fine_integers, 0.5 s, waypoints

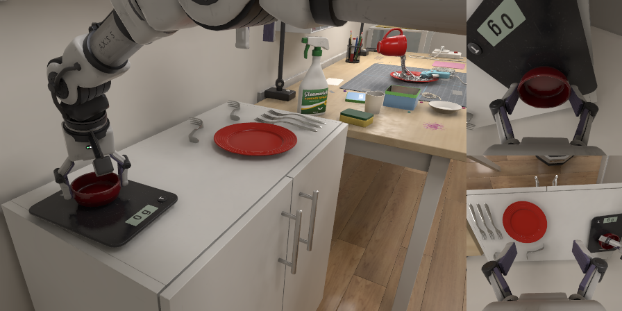R 631 -135 266, 0 0 -100, 0 100 0, 96. L 779 183 44, 21 -12 -97, 48 88 0, 84. Camera 259 530 382, 49 -76 -43, -84 -54 0
63084,-13488,26584,-10,-31394,16,9600,77852,18255,4423,7175,28117,-883,8409

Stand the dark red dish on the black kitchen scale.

63081,-13462,26588,-7,-31405,8,9600,77770,18284,3622,7203,28115,-892,7432
